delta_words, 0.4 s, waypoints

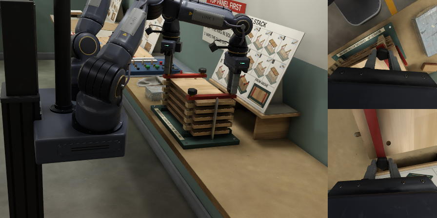R 272 415 1323, 0 100 0, -19 0 98, 30. L 48 415 1508, 0 100 0, 25 0 97, 29. Base. Camera 606, 3 36 93, 100 -8 0

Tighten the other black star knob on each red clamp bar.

R right 1 down 1 near 1 tipaway 0 open 12 L down 1 tipaway 0 open 13 B500500500
